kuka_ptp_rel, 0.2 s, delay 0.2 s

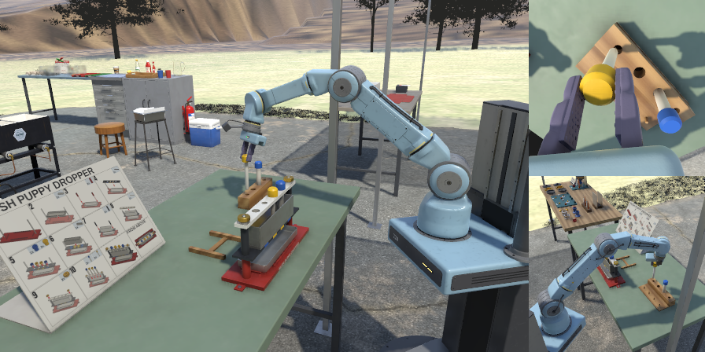R joints 34 45 -8 65 6 74 85, 622 -356 189, 31 14 -94, 42 -91 0, 27. Torso joints 515. Camera 798 1012 596, -17 -93 -33, -98 19 -2

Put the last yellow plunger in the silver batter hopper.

PTP_REL {A1 -3.96, A2 -4.36, A3 -0.69, A4 4.68, A5 0.11, A6 -1.53, A7 3.41}
GRIP(19.4)
